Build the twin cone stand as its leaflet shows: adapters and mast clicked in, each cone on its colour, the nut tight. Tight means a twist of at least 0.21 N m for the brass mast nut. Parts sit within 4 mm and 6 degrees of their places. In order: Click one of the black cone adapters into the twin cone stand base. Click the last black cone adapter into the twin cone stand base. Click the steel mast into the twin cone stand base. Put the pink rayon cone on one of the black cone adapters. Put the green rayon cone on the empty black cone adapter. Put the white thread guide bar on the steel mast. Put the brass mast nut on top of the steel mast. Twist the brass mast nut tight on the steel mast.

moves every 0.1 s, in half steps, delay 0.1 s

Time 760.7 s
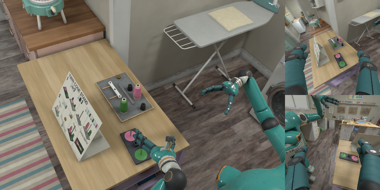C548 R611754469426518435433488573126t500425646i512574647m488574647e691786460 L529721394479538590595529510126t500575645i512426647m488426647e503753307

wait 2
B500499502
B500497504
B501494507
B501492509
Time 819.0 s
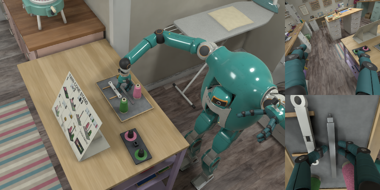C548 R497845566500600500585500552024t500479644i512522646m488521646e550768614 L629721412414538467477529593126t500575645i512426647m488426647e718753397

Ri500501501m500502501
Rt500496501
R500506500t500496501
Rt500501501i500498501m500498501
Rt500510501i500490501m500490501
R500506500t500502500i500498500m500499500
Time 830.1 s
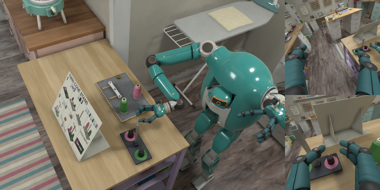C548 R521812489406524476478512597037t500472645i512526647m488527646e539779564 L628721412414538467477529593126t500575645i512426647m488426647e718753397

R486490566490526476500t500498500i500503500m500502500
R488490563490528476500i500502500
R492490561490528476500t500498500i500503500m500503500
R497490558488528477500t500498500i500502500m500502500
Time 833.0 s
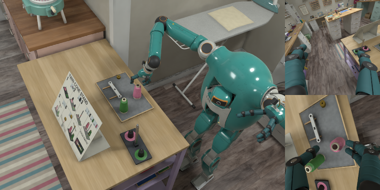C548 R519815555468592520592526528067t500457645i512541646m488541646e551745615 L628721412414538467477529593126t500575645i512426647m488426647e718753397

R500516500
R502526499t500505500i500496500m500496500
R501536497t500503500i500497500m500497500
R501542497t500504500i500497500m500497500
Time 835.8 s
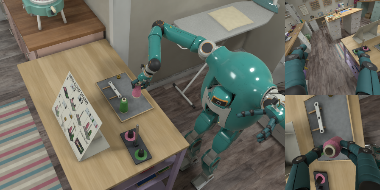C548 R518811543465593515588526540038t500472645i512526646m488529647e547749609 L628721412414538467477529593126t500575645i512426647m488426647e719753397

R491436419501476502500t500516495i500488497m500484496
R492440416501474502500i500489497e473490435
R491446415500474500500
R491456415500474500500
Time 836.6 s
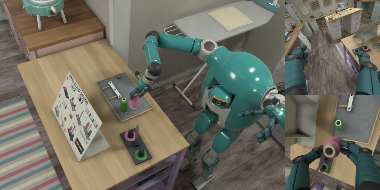C548 R514795506463593502567526570038t500472645i512526646m488529647e537749581 L628721412414538467477529593126t500575645i512426647m488426647e718753397

R490542408499474503500
R491544410498474501500
R491542419498478501500
R491534431498482501500
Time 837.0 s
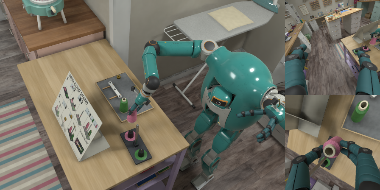C548 R511804486463593495553526581038t500472645i512526646m488529647e535754565 L628721412414538467477529593126t500575645i512426647m488426647e718753397

R494524450498486501500
R496514470498490501500
R499506487
hold
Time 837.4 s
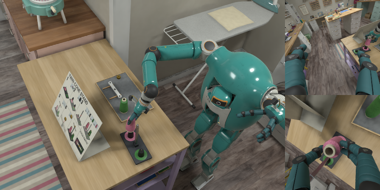C548 R510809477463593491545526585038t500472645i512526646m488529647e536758557 L628721412414538467477529593126t500575645i512426647m488426647e718753397

hold
R502506499502500499500
R501514497502500496500
R502524496504500495500
R503534498504500495500
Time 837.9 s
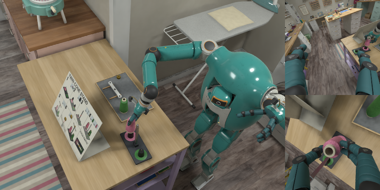C548 R510810476464593492545525586038t500472645i512526646m488529647e536758555 L628721412414538467477529593126t500575645i512426647m488426647e718753397

R502540499
R500542500
R500540500
R500536500
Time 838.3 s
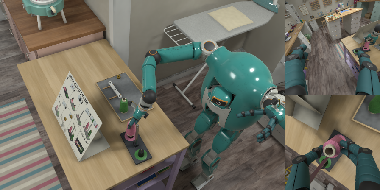C548 R511818476466594493546522586038t500472645i512526646m488529647e537762554 L628721412414538467477529593126t500575645i512426647m488426647e718753397

R500528500
R500522500
R500516500
R500510500
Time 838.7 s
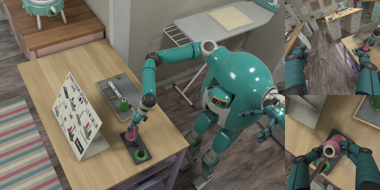C548 R511825476466594493546522586038t500472645i512526646m488529646e538766554 L628721412414538467477529593126t500575645i512426647m488426647e718753397

hold
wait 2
R499502498t500511497i500491498m500488497
R499500498t500504499i500497499m500496499
Rt500499500i500501500m500501500
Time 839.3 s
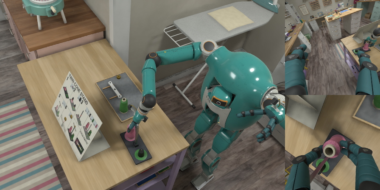C548 R511826476466594493546522586038t500472645i512526646m488529646e538766554 L628721412414538467477529593126t500575645i512426647m488426647e718753397

Rt500498500i500502500m500502500
R500500500t500497500i500503500m500503500
Rt500496500i500504500m500503500
Rm500503500
Ri500503500m500501500
R500498500t500498500
R500492500i500502500
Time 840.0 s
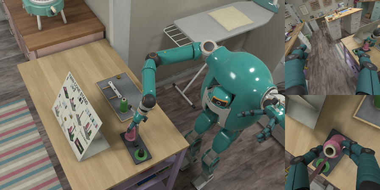C548 R511826476466594493546523586048t500467645i512532646m488534646e538766554 L628721412414538467477529593126t500575645i512426647m488426647e718753397

R500482500t500497500i500503500m500501500
R498468508500502500500
R496458521498504501500t500497500i500503500m500502500
R491452543496508500500m500502500
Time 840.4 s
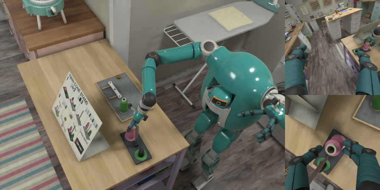C548 R510822477466594493546523586052t500465645i512534646m488534646e537764555 L628721412414538467477529593126t500575645i512426647m488426647e718753397

R484452563494512501500t500497500i500503500m500503500
R478456580493516500500
R478462592491518501500t500497500i500503500m500503500
R477468595491520501500e505472595
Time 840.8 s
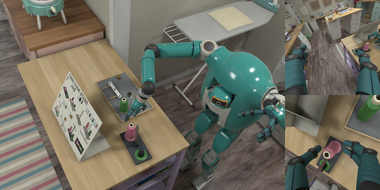C548 R507812489465593492553527581058t500462645i512537646m488537646e536759568 L628721412414538467477529593126t500575645i512426647m488426647e718753397

R476474593491520501500t500497500i500503500m500503500
R478492588491520501500
R478514585491518501500t500497500i500503500m500503500
R480532577491516501500
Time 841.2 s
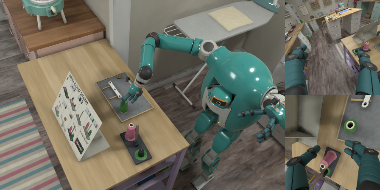C548 R502806509462592491564533570063t500459645i512540646m488540646e538754588 L628721412414538467477529593126t500575645i512426647m488426647e718753397

R483538566492514502500
R490534546494512501500
R495522526
R497510511500502500500
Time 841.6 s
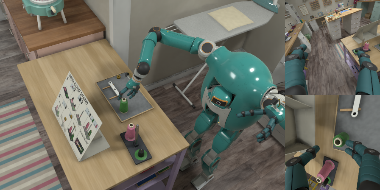C548 R499813523460591490570538560067t500457645i512541646m488541646e542755601 L628721412414538467477529593126t500575645i512426647m488426647e718753397

hold
hold
hold
R500506500
R500514500t500501500i500500501
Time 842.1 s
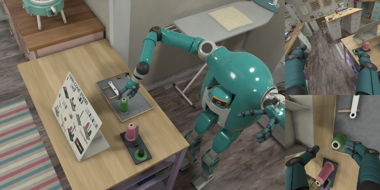C548 R499815525460591490571538560067t500457645i512541646m488541646e542755602 L628721412414538467477529593126t500575645i512426647m488426647e718753397

R498528501t500505500i500496500m500496500
R498538501t500504500i500496500m500497500
R500542500t500504500m500497500
R500540500t500509500i500494500m500493500
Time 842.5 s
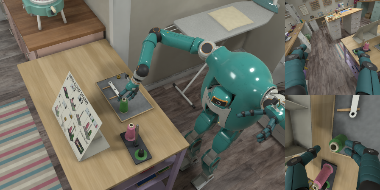C548 R499820525460591490571538560061t500460645i512539646m488539646e542757601 L628721412414538467477529593126t500575645i512426647m488426647e718753397

R502532499t500503500i500498500m500498500
R500520500t500499500
R500508500i500501500
R500502500
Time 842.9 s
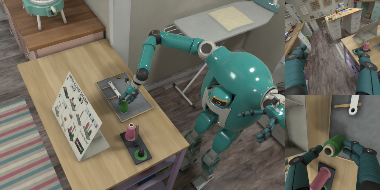C548 R499827525460591490571538560054t500465645i512536646m488536646e542760601 L628721412414538467477529593126t500575645i512426647m488426647e718753397

hold
Rt500504500i500496500m500496500
Rt500512500i500488500m500488500
Rm500488500
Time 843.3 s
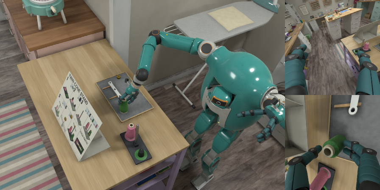C548 R499827525460591490571538560052t500465645i512534646m488535646e542761601 L628721412414538467477529593126t500575645i512426647m488426647e718753397

Rt500501500i500499500m500499500
Rt500503499i500499499m500498499
Rt500504499i500498499
Rt500509499i500493499m500492499
Rt500509498i500492499m500492499
Rt500509498m500491499
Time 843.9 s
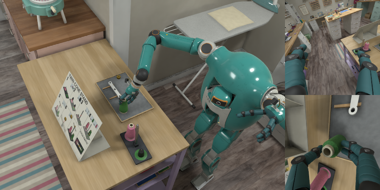C548 R499827525460591490571538560042t500470645i512530646m488530647e542761601 L628721412414538467477529593126t500575645i512426647m488426647e718753397

Rt500511497i500491498m500490498
Ri500490498m500489497
Rt500512497m500488497
R500492500t500513497i500489498
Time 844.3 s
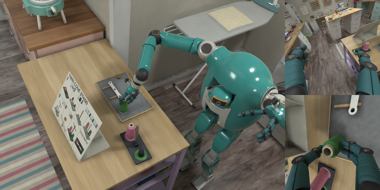C548 R499827525460591490571538560041t500471645i512529646m488530647e542761601 L628721412414538467477529593126t500575645i512426647m488426647e718753397

R502482496t500514496m500487497
R510466485500502500500t500515496i500488497m500486497
R519454473500504500500t500516495i500486496
R531442454500506500500
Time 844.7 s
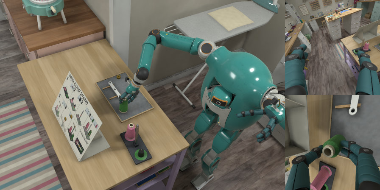C548 R499823523460591490571538559040t500472645i512529647m488529647e542759600 L628721412414538467477529593126t500575645i512426647m488426647e718753397

R540438442500506500500
R547436430500506500500m500485496
R549436426500506500500
R549436426500508500500
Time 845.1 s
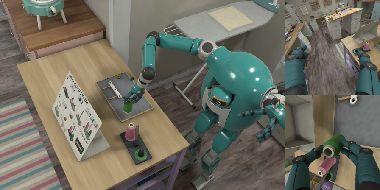C548 R507811512459591492573538556040t500472645i512529647m488529647e538757590 L628721412414538467477529593126t500575645i512426647m488426647e718753397

R549440426500508500500
R550446424500508500500e491478410
R551456421500508500500
R553472417500508500500
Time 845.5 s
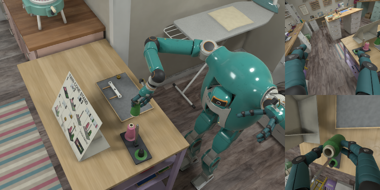C548 R518798496459591494577538552040t500472645i512529647m488529647e535754572 L628721412414538467477529593126t500575645i512426647m488426647e718753397

R556486413500506500500e511476401
R556496411500506500500e517474399
R554500410500508500500e524474400
R541516413500508500500e527482405
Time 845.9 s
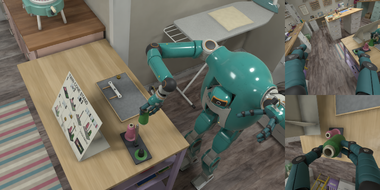C548 R530793477459591496579538548040t500472645i512529647m488529647e537749551 L628721412414538467477529593126t500575645i512426647m488426647e719753397

R523518414498506501500e532492413
R499534419500506500500
R475542426498506501500
R462550436498506501500
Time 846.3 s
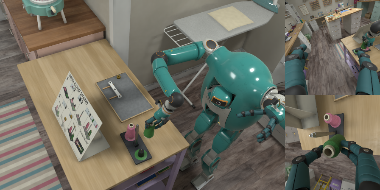C548 R535798458459591499582537543040t500472645i512529647m488529647e544748532 L628721412414538467477529593126t500575645i512426647m488426647e718753397

R459544447498506501500
R469532463
R481520479
R490510492498500501500
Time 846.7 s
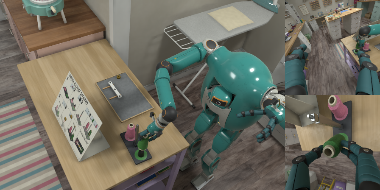C548 R527808447459591501584537539040t500472645i512529647m488529647e551753521 L628721412414538467477529593126t500575645i512426647m488426647e718753397

R496504498
hold
hold
R500504500500500496500
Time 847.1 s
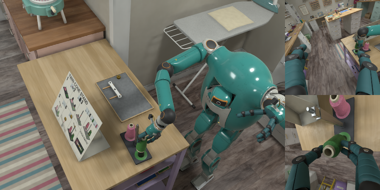C548 R526809446459591500584538539040t500472645i512529647m488529647e551754520 L628721412414538467477529593126t500575645i512426647m488426647e718753397

R497512499502500492500
R497524499501500490500
R499532498501500490500
R499538498
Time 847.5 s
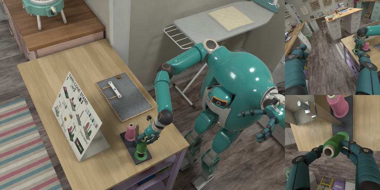C548 R526813446464593501586533539040t500472645i512529647m488529647e552755519 L628721412414538467477529593126t500575645i512426647m488426647e718753397

R500540500
R500540500
R500534500
R500528500
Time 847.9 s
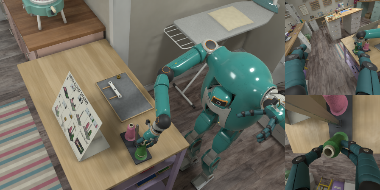C548 R526821445466594502586531540040t500472645i512529647m488529647e553760519 L628721412414538467477529593126t500575645i512426647m488426647e718753397

R500520500
R500514500
R500510500
hold
